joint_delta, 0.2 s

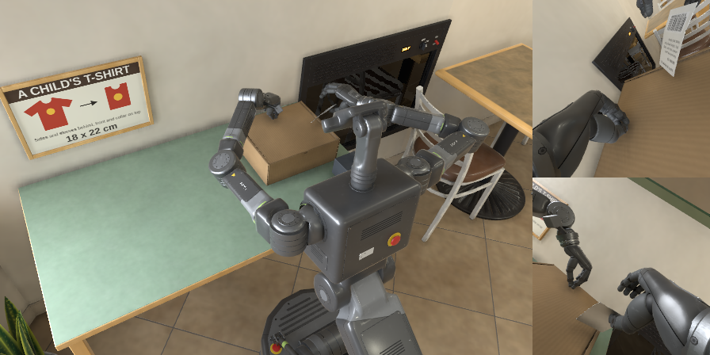R joints 91 84 -76 131 28 -32 66, 524 -259 222, 67 22 -71, 67 22 71, 47, tips 15 16 124, 21 78 125, 4 78 125, -13 78 122, -27 80 109. L joints 90 6 -65 57 83 -55 -18, 653 -105 125, 11 -21 -97, -46 85 -24, 0, tips 15 -43 124, 22 -52 126, 4 -50 125, -13 -51 122, -27 -53 109. Torso joints 189. Base. Camera -487 655 1157, 59 -38 -71, -51 -86 4

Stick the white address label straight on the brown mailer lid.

R500500500500500500500501t500500500i500500500m500499500r500499500l500500500 L500500500500500500500500t500497499i499502499m500501500r500500500l500500500 B500500500
